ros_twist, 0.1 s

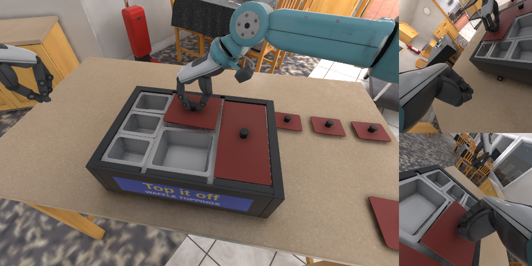R 549 16 131, -3 3 -100, 23 97 2, 10, tips 16 33 124, 21 59 126, 4 57 125. L 516 350 186, 0 0 -100, -82 57 0, 0, tips 13 -41 123, 22 -48 125, 4 -51 125. Base. Head 0 50. Camera 182 0 458, 64 0 -77, 0 -100 0

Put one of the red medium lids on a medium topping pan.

right_twist: {linear: {x: 0.000, y: 0.001, z: -0.023}, angular: {x: 0.00, y: 0.00, z: 0.00}}
right_gripper: {position: 0.000}
right_thumb: {thumb_x: 0.000, thumb_y: 0.000, thumb_z: 0.000}
right_index: {index_x: 0.000, index_y: 0.000, index_z: 0.000}
right_middle: {middle_x: 0.000, middle_y: 0.000, middle_z: 0.000}
left_twist: {linear: {x: 0.000, y: 0.000, z: 0.000}, angular: {x: 0.00, y: 0.00, z: 0.00}}
left_gripper: {position: 0.000}
left_thumb: {thumb_x: 0.000, thumb_y: 0.000, thumb_z: 0.000}
left_index: {index_x: 0.000, index_y: 0.000, index_z: 0.000}
left_middle: {middle_x: 0.000, middle_y: 0.000, middle_z: 0.000}
cmd_vel: {linear: {x: 0.000, y: 0.000}, angular: {z: 0.00}}
head: {pan: 0.00, tilt: 0.00}
